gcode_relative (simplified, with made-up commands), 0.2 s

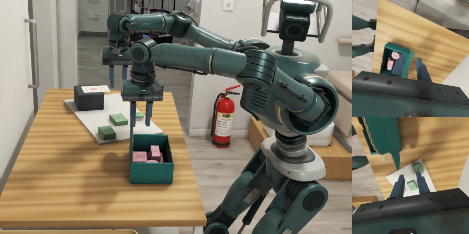R 564 -156 1110, -1 0 -100, 100 1 -1, 30. L 539 163 1110, 0 -2 -100, 100 1 0, 30. Base. Camera 749 1290 1639, -25 -88 -40, -97 23 8

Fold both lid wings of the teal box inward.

T1 G91 G1 X-0.2 Y-0.3 Z-2.1
T2 G91 G1 X5.9 Y-4.4 Z-12.4
